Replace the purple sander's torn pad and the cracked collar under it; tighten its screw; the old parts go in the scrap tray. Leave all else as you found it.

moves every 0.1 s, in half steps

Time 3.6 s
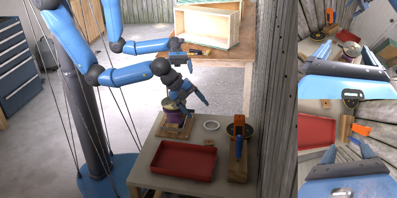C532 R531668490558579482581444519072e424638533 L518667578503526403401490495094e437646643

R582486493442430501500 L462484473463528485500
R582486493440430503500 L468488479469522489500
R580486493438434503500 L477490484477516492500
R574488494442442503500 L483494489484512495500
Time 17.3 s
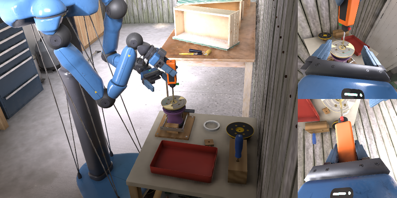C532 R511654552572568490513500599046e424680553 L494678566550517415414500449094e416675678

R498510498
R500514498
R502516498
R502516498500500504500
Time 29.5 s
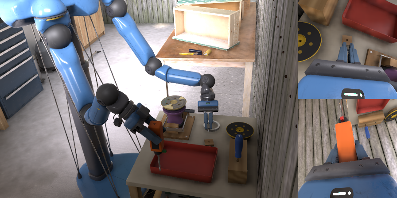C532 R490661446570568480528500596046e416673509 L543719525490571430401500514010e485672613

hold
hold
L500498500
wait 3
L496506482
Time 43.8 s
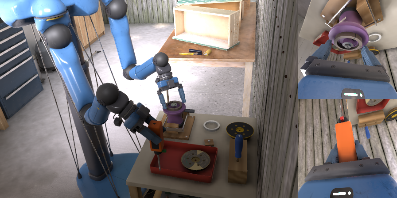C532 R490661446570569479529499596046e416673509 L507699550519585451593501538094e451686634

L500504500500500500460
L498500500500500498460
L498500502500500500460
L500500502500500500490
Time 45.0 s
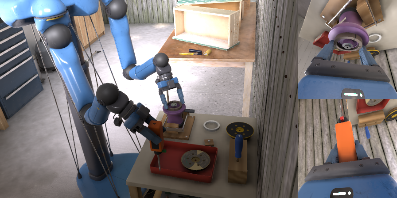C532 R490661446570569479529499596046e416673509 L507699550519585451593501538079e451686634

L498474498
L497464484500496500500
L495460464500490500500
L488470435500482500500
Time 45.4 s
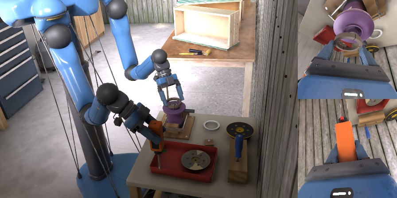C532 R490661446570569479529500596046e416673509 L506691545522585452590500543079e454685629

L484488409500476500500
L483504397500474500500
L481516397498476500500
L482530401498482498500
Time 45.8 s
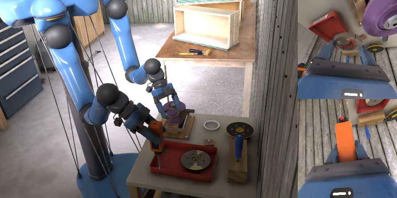C532 R490661446570569479529499596046e416673509 L502693522531585457581500559079e457681614

L482542407500486498500
L482552411500490500500
L485560415498492500500
L485568419498494500500
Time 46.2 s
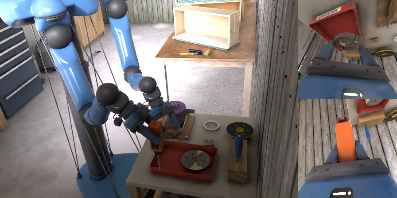C532 R490661446570569479529499596046e416673509 L499706502535585460576500565079e456676601

L486570425498496500500
L489568443498496500500
L493566464
L497564484
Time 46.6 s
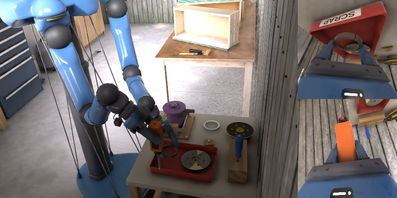C532 R490661446570569479529499596046e416673509 L496719491535585461574500567079e456671592

L500558498
L500544504
L500526504500500500511
L500512502
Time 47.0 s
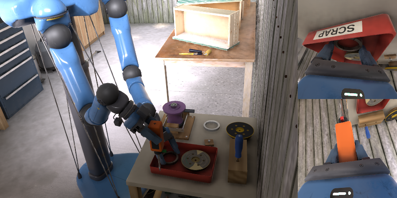C532 R490661446570569479529499596046e416673509 L496729491535585461574500567079e456670591

hold
hold
L500500502
hold
hold
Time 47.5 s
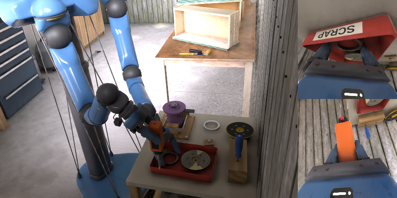C532 R490661446570569479529499596046e416673509 L496729491535585461574500567090e456670591

hold
hold
L498476500
L502452502500498500504
L512436501496494504500
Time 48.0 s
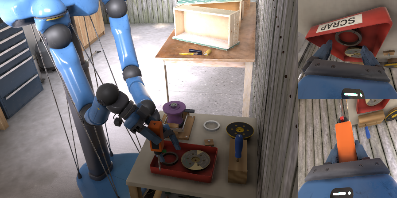C532 R490661446570569479529499596046e416673509 L497723491535585461573501568090e456670591

L530430499491488509500
L560436499481474516500
L584452501472462524500
L596468514465452535500
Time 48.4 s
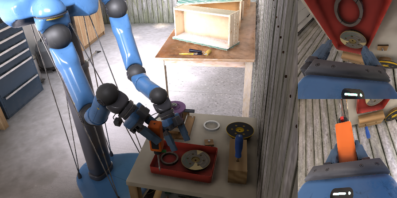C532 R490661446570569479529499596046e416673509 L511710491532583454554523581094e462669592

L595478532462446543500
L588484549460442550500
L581488557460442554500
L574492562465442557500
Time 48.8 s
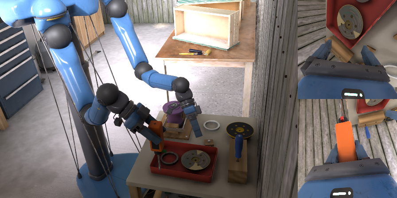C532 R490661446570569479529499596046e416673509 L531708502522579443500559581094e471671599

L570494564467444561500
L568496566471446563500
L564500569476448566500
L560502571478450568500
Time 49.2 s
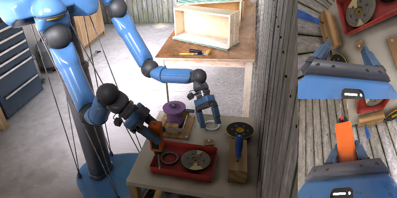C532 R490661446570569479529499596046e416673509 L544707514511574434446560559094e480672608

L555504576482452570500
L547512582486454573500
L538520587490456571500
L516532591495464561500
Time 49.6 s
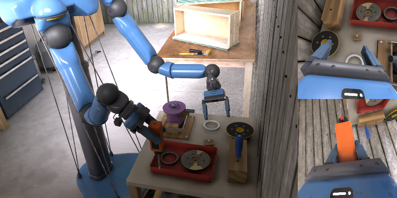C532 R490661446570569479529499596046e416673509 L555710532496569428406523526094e488671616

L491542587498474548500
L477540564500486528500
L473530538501496510500
L484516519
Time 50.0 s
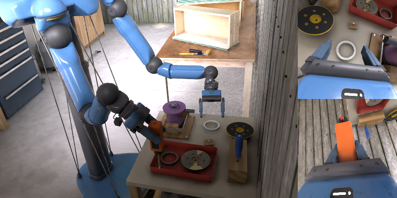C532 R490661446570569479529499596046e416673509 L551718547489567426401499514094e485675623

L495506506
hold
hold
hold
hold
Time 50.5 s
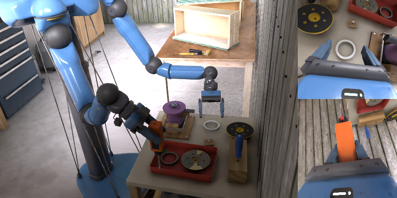C532 R490661446570569479529499596046e416673509 L551719547489567427401499514094e485675624

L497514492500498500500
L497530486
L499536486500498498500
L501534488
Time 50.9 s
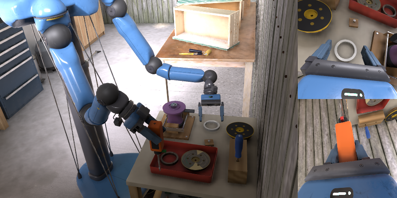C532 R490661446570569479529499596046e416673509 L551724545490567426401500513094e485675622

L499528494
L500520500500500500460
L500512502500500500460
L500504502500500500460
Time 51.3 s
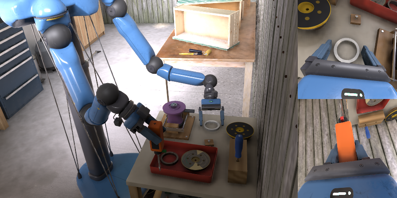C532 R490661446570569479529499596046e416673509 L551729544490567426401500513094e486674622

hold
L498500500500500500460
L498500500500500500460
L498500500500500500490
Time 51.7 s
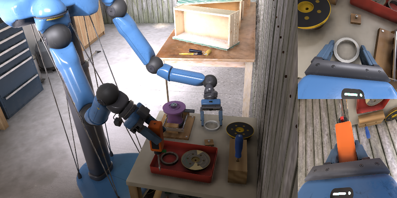C532 R490661446570569479529499596046e416673509 L551730544491567426401500513079e486674622

L500500502500500500490
L500500502500500500490
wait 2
L498480500
L498458500
L500440500
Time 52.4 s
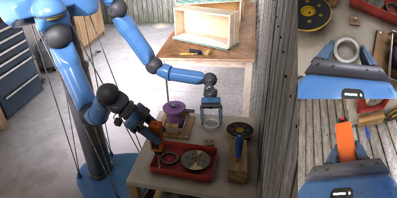C532 R490661446570569479529499596046e416673509 L551727544491567426401500513079e485675622

L500426500
L500410500
L498400500
L494396501498500500500
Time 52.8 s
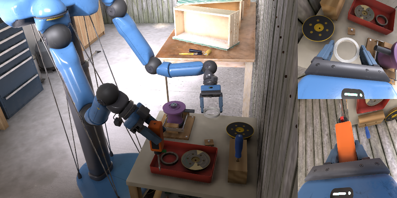C532 R490661446570569479529499596046e416673509 L551709544491567427401500512079e484675622

L484400503498498500500
L464410505500492500500
L442424507500488500500
L420450509498484500500
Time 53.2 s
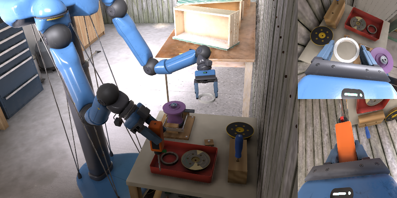C532 R490661446570569479529499596046e416673509 L543687545496567426400501507079e480677623

L407474512498480502500
L403494512500480502500
L403506512500480500500
L405518512498480500500
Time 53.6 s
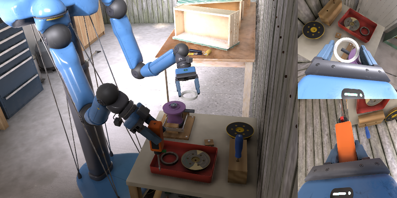C532 R490661446570569479529499596046e416673509 L525684548506567426400500493079e461685630

L411528512498480500500
L431528510500484500500
L457524508500490500500
L478516502
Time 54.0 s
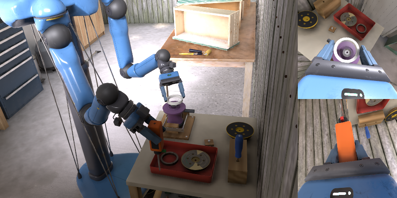C532 R490661446570569479529499596046e416673509 L507690550516567427402500478079e445687641

hold
hold
hold
hold
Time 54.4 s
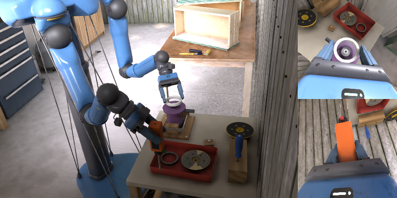C532 R490661446570569479529499596046e416673509 L507691550516567427402500478079e444687642

hold
L498514504
L500526504
L500526502
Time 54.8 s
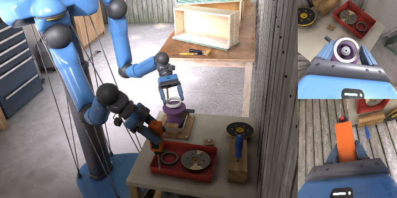C532 R490661446570569479529499596046e416673509 L506693550516567427402500478079e443687643

L500520502
L498516502
L498514502502500500516
L498510500
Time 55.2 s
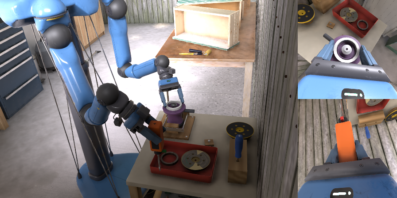C532 R490661446570569479529499596046e416673509 L506697551516567427402500478079e442687644

hold
hold
hold
hold
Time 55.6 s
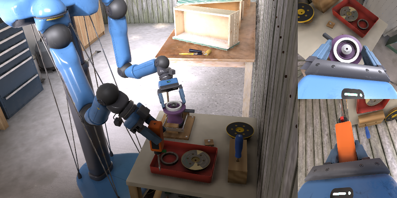C532 R490661446570569479529499596046e416673509 L506698550516567428402500478094e442687644

L500478502
L506456501498502498460
L532448495499504494460
L561452491499508486460
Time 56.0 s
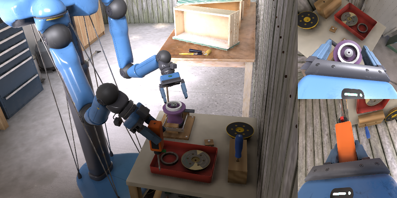C532 R490661446570569479529499596046e416673509 L511689550517566427402504481094e446687640

L587462489498514478500
L603476487499518470500
L607498487500522458460
L605518487501528446461
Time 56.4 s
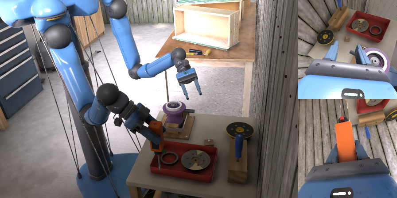C532 R490661446570569479529499596046e416673509 L534687546522561424405530497046e459685632

L599536488502532434500
L593548488504532427500
L587556489508530425500
L580558491510526425500
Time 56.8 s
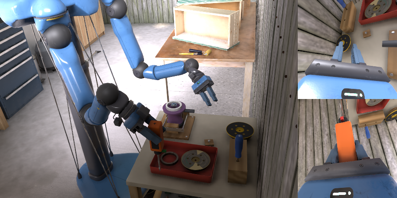C532 R490661446570569479529499596046e416673509 L552696544531550419430570517029e466683630

L568554492510522433500
L556548495511516443500
L542538496510512453500
L530530497509508463500
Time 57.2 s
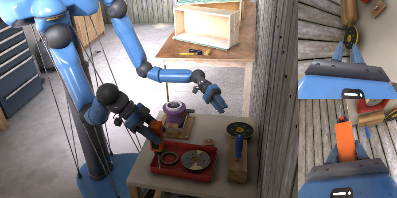C532 R490661446570569479529499596046e416673509 L566707542541540418473591531029e471682628

L520520498506504475500
L510512501505502486500
L504506502
L500502500500502498500
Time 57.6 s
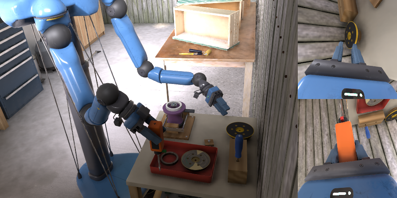C532 R490661446570569479529499596046e416673509 L568709542543538418483593534029e472681627

hold
hold
hold
L502510498496500498500
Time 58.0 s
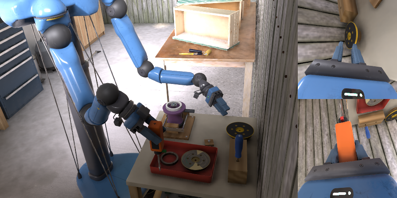C532 R490661446570569479529499596046e416673509 L568710541542537417483593533029e473681627

L503524494490500495500
L505534490483500491500
L505542488479500490500
L509542485481498490500
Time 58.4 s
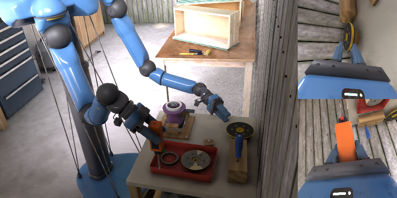C532 R490661446570569479529499596046e416673509 L569718539544523413489597521029e475680626

L512536479485498491500
L514522473
L515510469498500498500
L514506473
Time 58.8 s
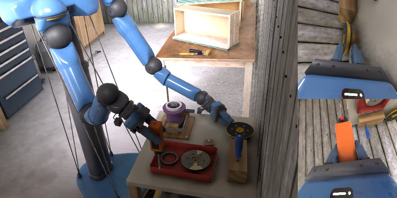C532 R490661446570569479529499596046e416673509 L573723532546517413492599515029e484674619

L510504481500500500472
L505500490
L502500496
hold
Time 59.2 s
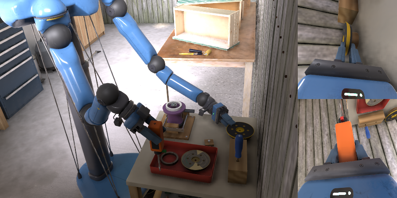C532 R490661446570569479529499596046e416673509 L574723530546517413492599515018e489671616

L500500500
hold
hold
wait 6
L500488500494500497500
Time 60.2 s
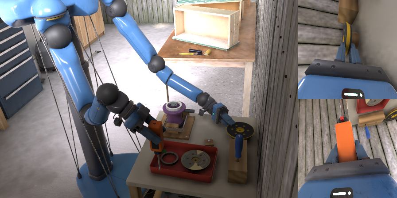C532 R490661446570569479529499596046e416673509 L574723530546516413492599514017e489671616

L500474500487500493500
L498462502485502491500
L495456506483504491500
L483456515485510493500
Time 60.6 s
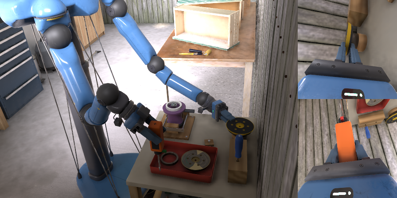C532 R490661446570569479529499596046e416673509 L573715531544504410498600503016e488672617

L468454527490518495500
L450446544494530497500
L435438556496540498500
L427438562498544500500
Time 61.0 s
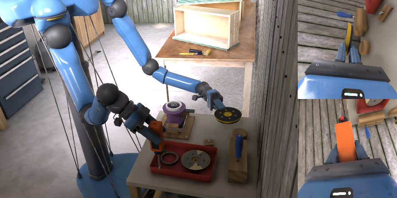C532 R490661446570569479529499596046e416673509 L562703541521500402500600500016e480678627

L421440563500544500500
L417444561500540500500
L413450558498534500500
L406458550498526500500
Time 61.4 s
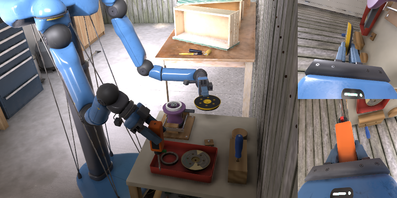C532 R490661446570569479529499596046e416673509 L546693553496501400500600501016e472682634

L399466541498518500500
L394478531
L396488525496500500500
L405494518498496500500
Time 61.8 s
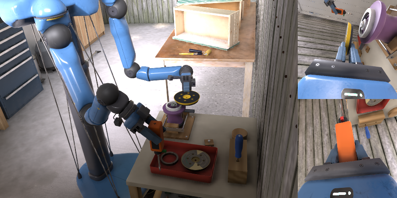C532 R490661446570569479529499596046e416673509 L521689561490501401500600501016e452687640

L417498513498494500500
L433506510498496500500
L451512508498496500500
L472514504
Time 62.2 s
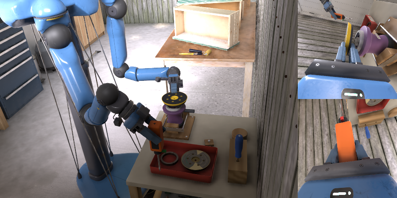C532 R490661446570569479529499596046e416673509 L507690563494500400500600500016e435686645

L490514503
hold
hold
L500500500
hold
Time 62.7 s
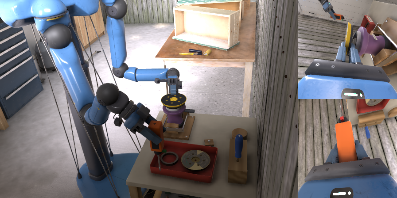C532 R490661446570569479529499596046e416673509 L507692563494500400500600500016e434686645

hold
hold
hold
L498506504
L499514506498500498500
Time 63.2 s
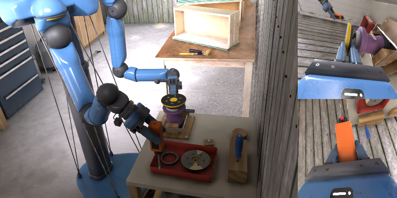C532 R490661446570569479529499596046e416673509 L507693564494500400500600500016e434686645

L498514504
L498510502
L500508500
L500508500
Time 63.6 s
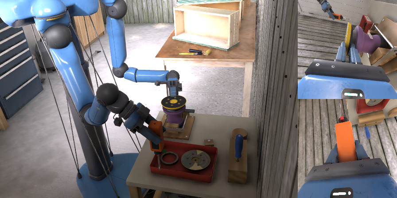C532 R490661446570569479529499596046e416673509 L507696564494500400500600500016e434686645

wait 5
L498498502
hold
hold
L500496500500500500510
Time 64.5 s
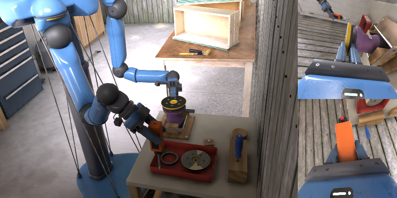C532 R490661446570569479529499596046e416673509 L507696564494500400500600500016e434686645

L500496500500500500504
hold
L498498502
hold
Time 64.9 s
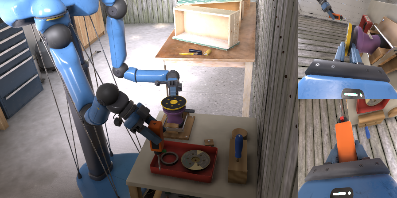C532 R490661446570569479529499596046e416673509 L507696564494500400500600500020e434686645

hold
hold
hold
L501500516
L503498532
